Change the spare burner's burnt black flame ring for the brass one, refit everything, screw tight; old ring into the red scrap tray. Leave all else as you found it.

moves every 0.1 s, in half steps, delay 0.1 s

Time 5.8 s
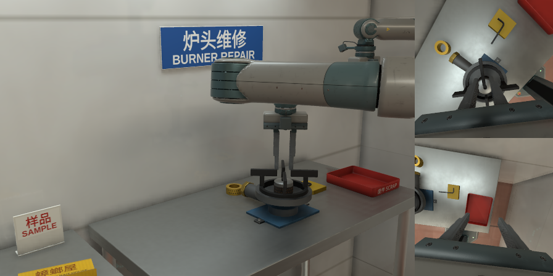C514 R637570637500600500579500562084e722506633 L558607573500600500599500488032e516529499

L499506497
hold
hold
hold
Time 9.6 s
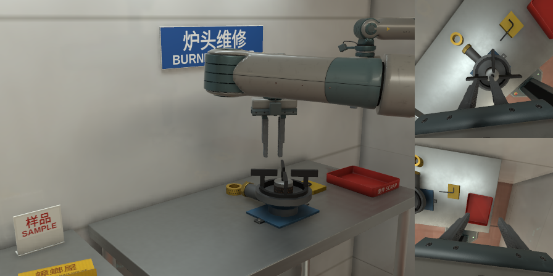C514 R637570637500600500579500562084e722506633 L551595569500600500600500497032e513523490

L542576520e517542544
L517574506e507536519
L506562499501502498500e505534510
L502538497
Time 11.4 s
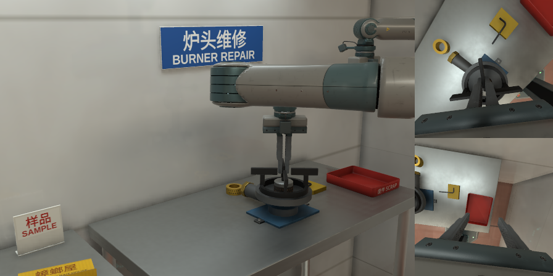C514 R637570637500600500579500562084e722506633 L558608573501600500600499491009e516530498

L430418458499478502500
L397450439497468501500
L374476429498462499500e467492396
L366488424498460499500e471498396
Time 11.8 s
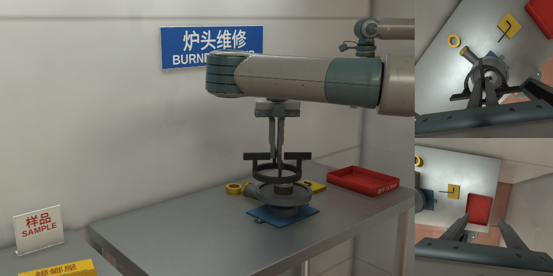C514 R637570637500600500579500562084e722506633 L546595566500600500600500503009e511523485

L364492423499458502500e476500400
L366492424499458502500e481502403
L367494425497458501500e487502413
L367494425497460501500e490502418
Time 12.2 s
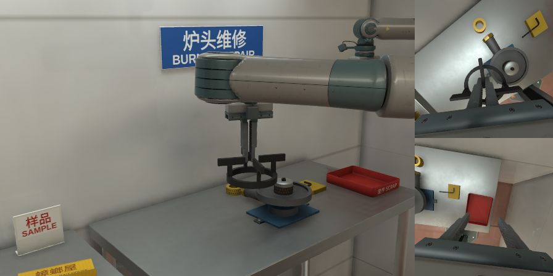C514 R637570636500600500579500562084e722506633 L527595556500600501597500523009e508524472

L367494425497460501500e494500427
L366494424497458501500e496504431
L366494424497458501500e499502442
L366494424497458501500e500504452
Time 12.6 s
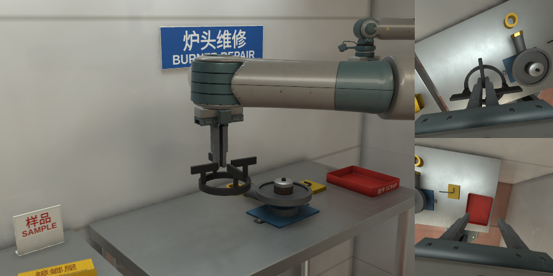C514 R637570636500600500579500562084e722506633 L505595544500600501590499544009e507524458

L369494423499458502500e501502458
L370498425499458502500e501506465
L372510426499460502500e500508481
L385534434498464499500
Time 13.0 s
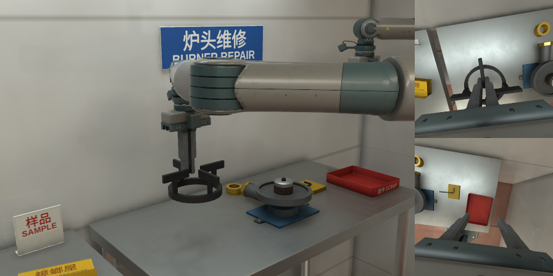C514 R637570636500600500579500562084e722506633 L484596532500600501577500564009e507525449

L408570446498472499500
L440600464498480499500
L468620480
L489614491
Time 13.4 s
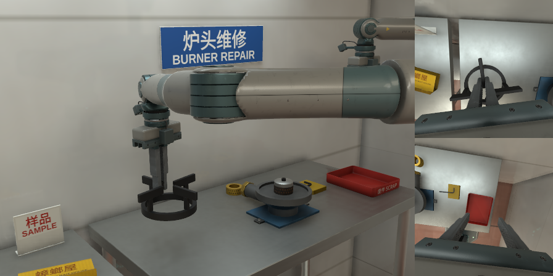C514 R636570636500600500579500562084e722506633 L467606523500600501565499576009e507529447

L502594497
L507568500
L507546500
L506526499
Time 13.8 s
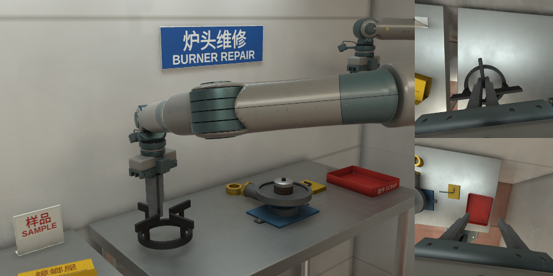C514 R636570636500600500579500562084e722506633 L465623522500600501563500578009e507536449

L504512500
hold
hold
L506492499
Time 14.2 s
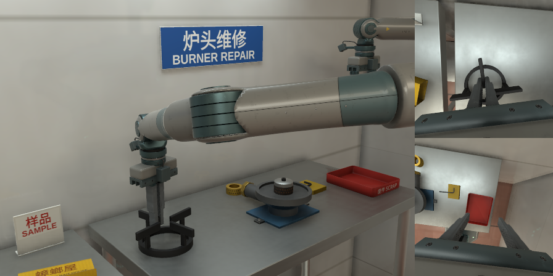C514 R636570636500600500579500562084e722506633 L465628522500600500563500578009e507538450

hold
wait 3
L507492500
hold
hold
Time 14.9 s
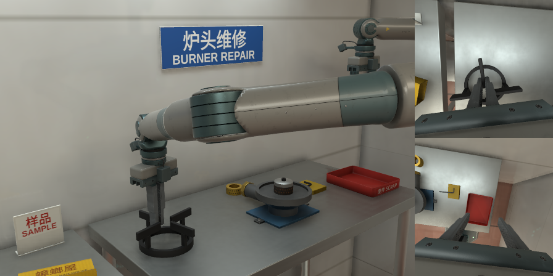C514 R636570636500600500579500562084e722506633 L465628522500600500563500578009e507539450

hold
hold
L504498500500500500519
hold
hold
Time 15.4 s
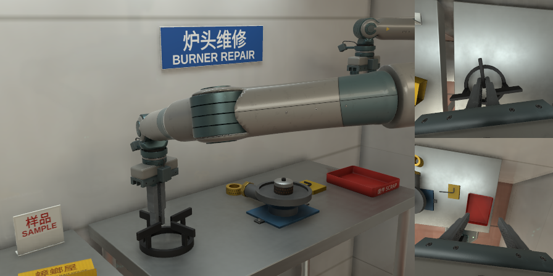C514 R637570636500600500579500562084e722506633 L466628522500600500563500577025e507539450

hold
L501490498
L501468498
L506436499e497470501
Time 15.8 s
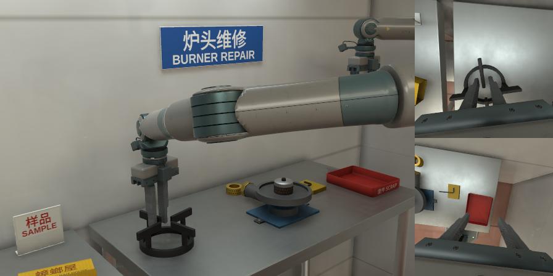C514 R637570636500600500579500562084e722506633 L466627522500600500563500577028e507539450

L509402501500502500500
L525386509500508500500
L556388524500520500500
L588410537500532500500
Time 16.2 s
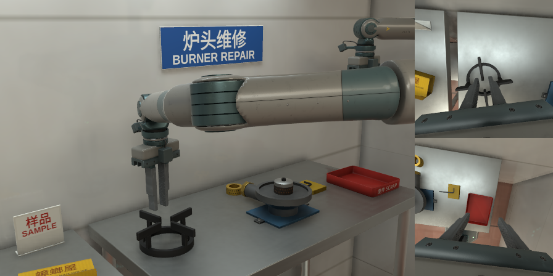C514 R637570636500600500579500562084e722506633 L468613523500600500565500576028e507533448

L614444549500542500500
L628470556500548500500
L637488561500550500500e499494535
L641494561500552500500e499490547
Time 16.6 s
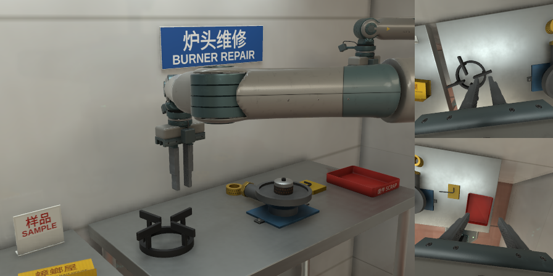C514 R637570636500600500579500562084e722506633 L485604531499600500580500559028e507529448

L643496562498552499500e499494554
L644496561499552497500e500498567
L644498561499552497500e502500575
L641498561501552498500
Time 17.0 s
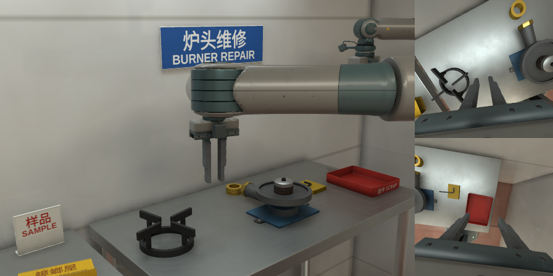C514 R637570636500600500579500562084e722506633 L507604541499600500594501534028e507527455

L641498561501554498500
L641498561500554500500
L641498561500554500500
L641498561500552500500e522498611
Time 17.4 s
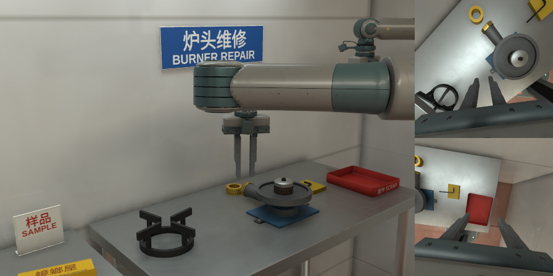C514 R637570636500600500579500562084e722506633 L529604552499600500600501505028e507527468

L641496561501552498500
L628506556501546498500
L604526542501538498500
L570542528500526500500
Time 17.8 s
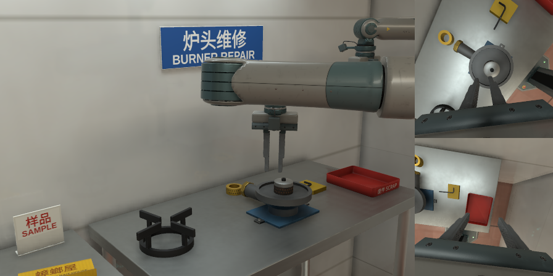C514 R637570637500600500579500562084e722506633 L551604562499600500597501478028e511527485

L539548513
L518540505
L507526500501502498500
hold
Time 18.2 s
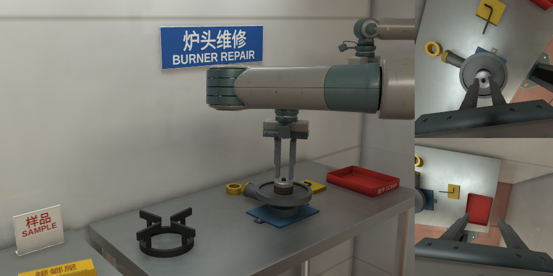C514 R637570637500600500579500562084e722506633 L557612565499600500595501469028e514532493

hold
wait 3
L499498497
L497498498
hold
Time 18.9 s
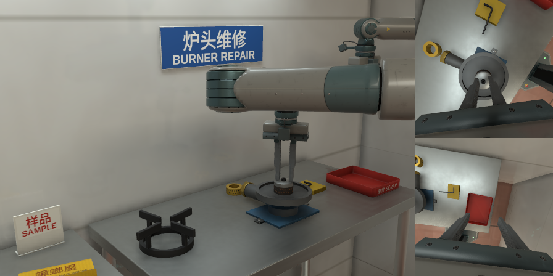C514 R637570637500600500579500562084e722506633 L557612565500600500595500469028e514532493

hold
L499498497
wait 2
L501498498500500500472
hold
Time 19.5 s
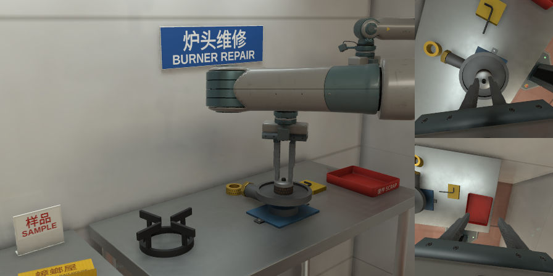C514 R637570637500600500579500562084e722506633 L557612565500600500595500469027e513532492

hold
hold
L501498498500490500500
L499498497500468500500
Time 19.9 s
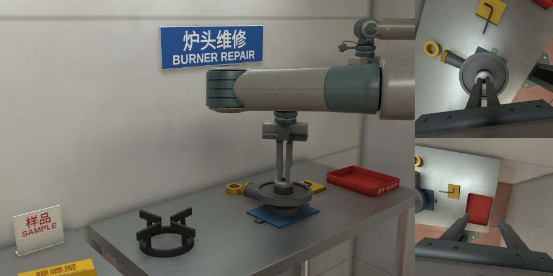C514 R637570637500600500579500562084e722506633 L557612565500600500595500470012e513532492

L499498497500436500500
L499498497500400500500e500502500
L499500497500374500500
L501500498500360500500
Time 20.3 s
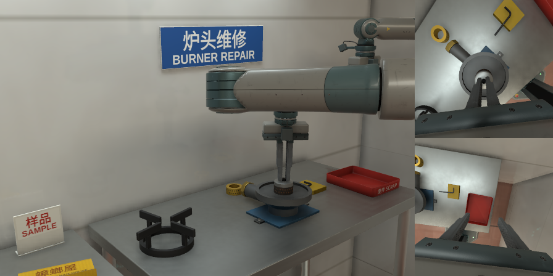C514 R637570637500600500579500562084e722506633 L557612565500600500600500506012e513533492

L501500498500352500500
L501500498500350500500e501506503
L501500498500350500500
L501500498500350500500
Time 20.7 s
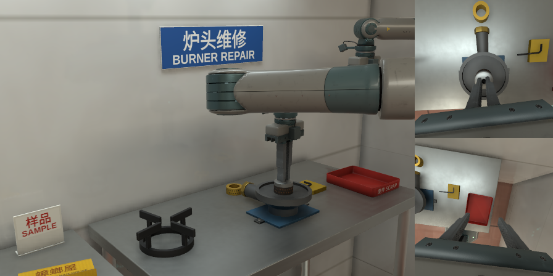C514 R637570636500600500579500562084e722506633 L557612565500600500565500576012e513534492

L501500498500350500500
L501500498500348500500
L501500498500348500500
L501500498500348500500
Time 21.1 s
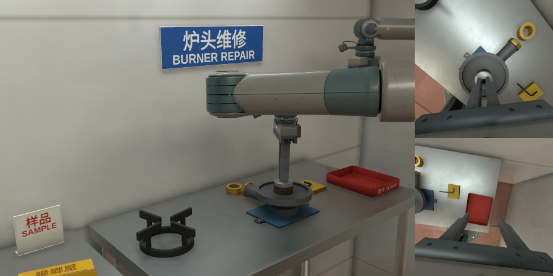C514 R637570636500600500579500562084e722506633 L557612564500600500477500597012e513536492

L501500498500350500500e502510501
L501500498500350500500
L501500498500350500500
L501500498500348500500
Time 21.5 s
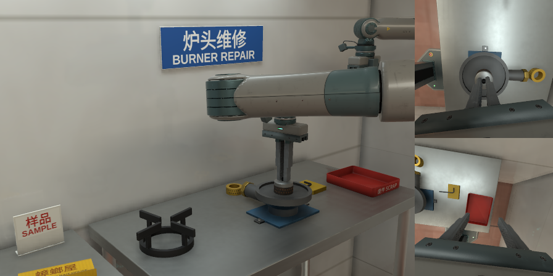C514 R637570636500600500579500562084e722506633 L557612564500600499418501558012e513537492

L500500500500348500500e502512501
L500500500502348501500
L500500500502348501500
L500500500502350501500e502512501
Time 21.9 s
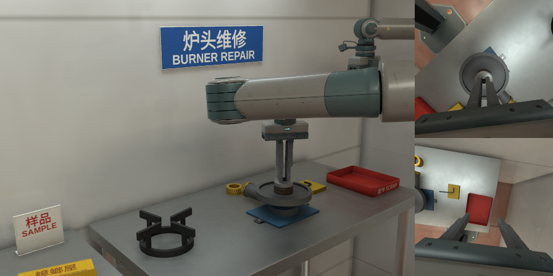C514 R637570636500600500579500562084e722506633 L557612564501600500402501478012e513539491

L500502500500350500500
L500502500500350500500
L500502500499348502500
L500502500499348502500e502510504
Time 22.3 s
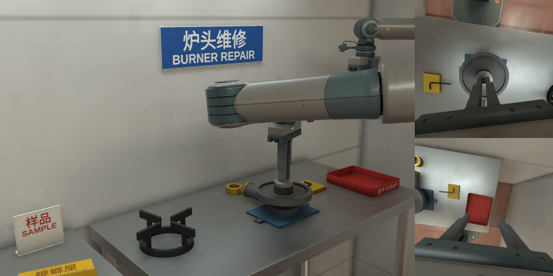C514 R637570636500600500579500562084e722506633 L557612564501600500450500413012e514540491

L500502500499348502500
L498502499500348500500
L498502499500370500500
L498502499500414500500
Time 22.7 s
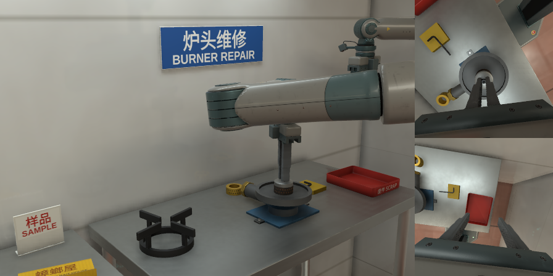C514 R637570637500600500579500562084e722506633 L557612564500600500539500408012e514543491

hold
hold
hold
hold
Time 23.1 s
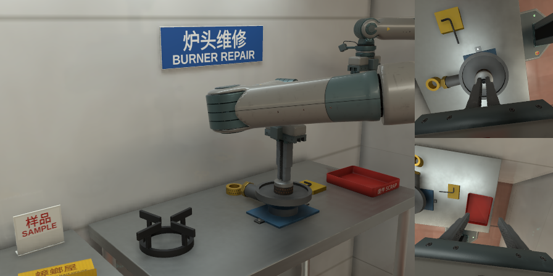C514 R637570636500600500579500562084e722506633 L557612565500600500556500417012e514543491

hold
L499502497502522501513
L499502497502550501500
L499502497500588500500
L501498498500618500500e500486504
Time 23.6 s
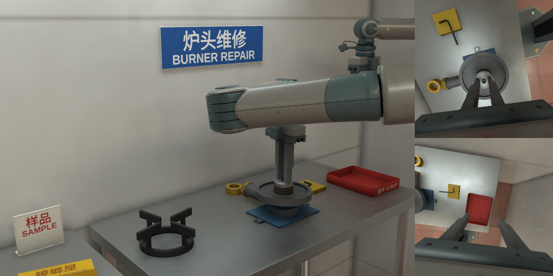C514 R637570637500600500579500562084e722506633 L557613564500600500548500412025e514544491

L501496498500638500500
L501498498502646501500
L502500497500650500500
L501498498500650500500e500486504
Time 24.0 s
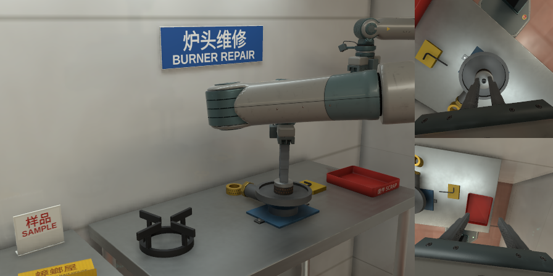C514 R637570637500600500579500562084e722506633 L557613564500600500481500402025e514541491

L501498498500652500500
L501498498500652500500
L502498497500652500500
L501498498501650498500
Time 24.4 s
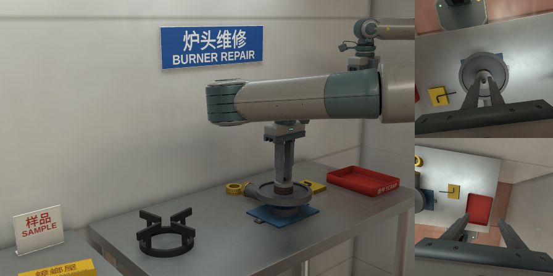C514 R637570637500600500579500562084e722506633 L557613564500600500414500448025e514539492

L501498498501650498500e501490503
L499498497500650500500
L499498497500650500500
L501498498500652500500
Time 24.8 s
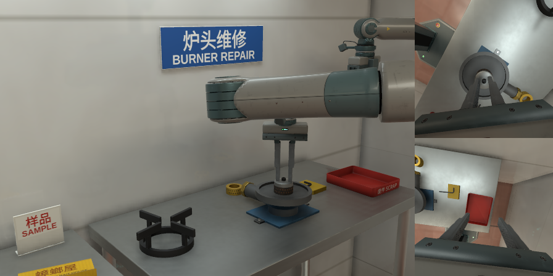C514 R637570637500600500579500562084e722506633 L557613564500600500404500528025e513538492

L501500498500652500500e499488502
L501500498500652500500
L501498498500650500500
L501496498500650500500
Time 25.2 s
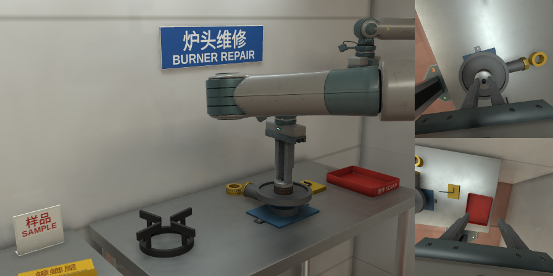C514 R637570637500600500579500562084e722506633 L557613564500600500457500590025e513536492

L499498497500650500500
L499500497500652500500e501492503
L499500497500652500500
L501498498500652500500
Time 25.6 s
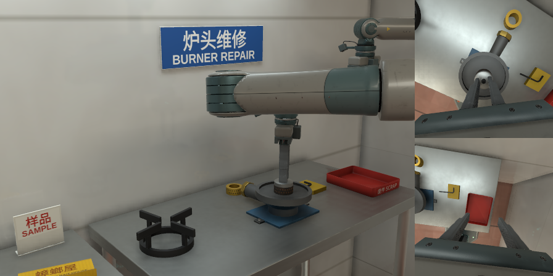C514 R637570637500600500579500562084e722506633 L557613564500600500537500593025e513535492

L501498498500650500500
L501498498500650500500
L501498498500650500500e501488506
L501498498500644500500
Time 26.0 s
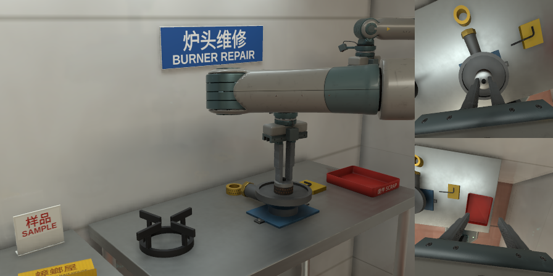C514 R637570637500600500579500562084e722506633 L557613565500600500594500535025e513534492

L501498498500606500500
hold
hold
hold
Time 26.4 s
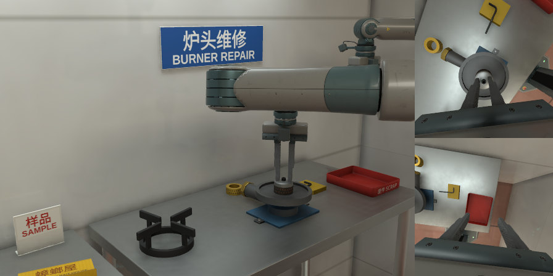C514 R637570637500600500579500562084e722506633 L557613565500600500596500472025e513532492

hold
hold
L499498497500478500476
L499498497500450500500
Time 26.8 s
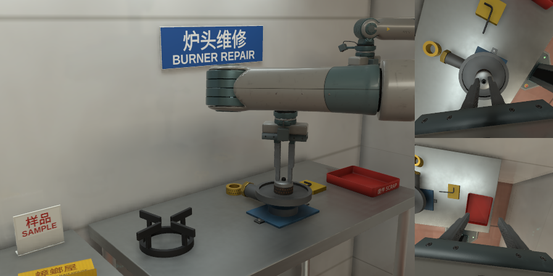C514 R637570637500600500579500562084e722506633 L557613565500600500595500470025e513532492

L499498497500412500500
L500498496500382500500
L502498497500364500500
L502498497500354500500e502508504
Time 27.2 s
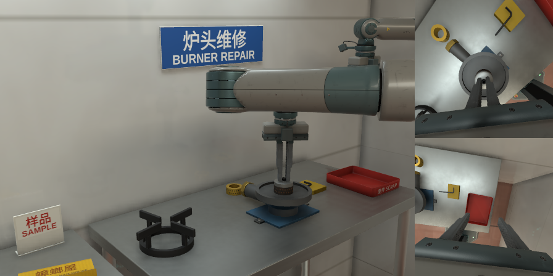C514 R637570637500600500579500562084e722506633 L557613565500600500600500508012e513533492

L502498497500350500500
L502498497500350500500
L502498497500350500500
L502498497500350500500e502508504
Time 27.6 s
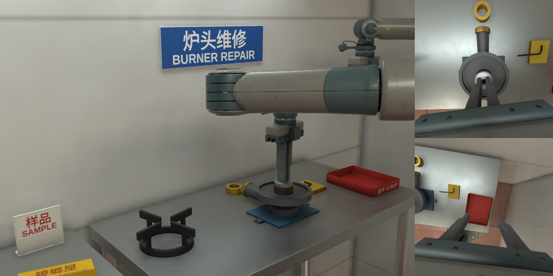C514 R637570637500600500579500562084e722506633 L557613565500600500555500584012e513535492

L502498497500348500500
L502498497500348500500
L502498497500348500500
L502498497500350500500e502510504
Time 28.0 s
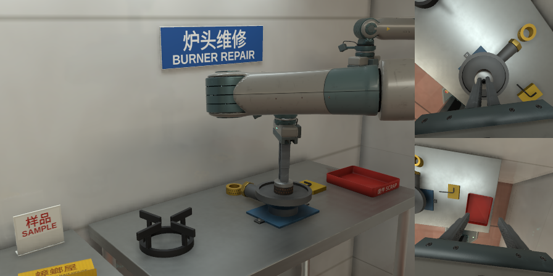C514 R637570637500600500579500562084e722506633 L557613564500600500485500599012e513535492

L503498499500350500500
L503498499500350500500
L503498499500348500500
L503498499500348500500e500508500
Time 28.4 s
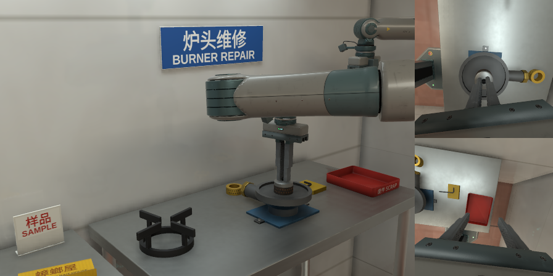C514 R637570636500600500579500562084e722506633 L557612564500600500417500556012e513537492

L501498498500348500500
L501498498500350500500
L501498498500350500500
L501498498502350501500
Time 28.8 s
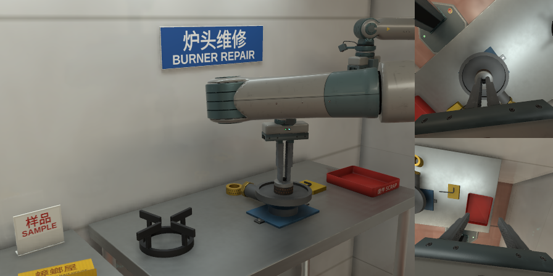C514 R637570637500600500579500562084e722506633 L557612564500600499403500476012e514539492

L501498498502348501500e502510501
L501498498500348500500
L501498498500348500500
L501498498500350500500
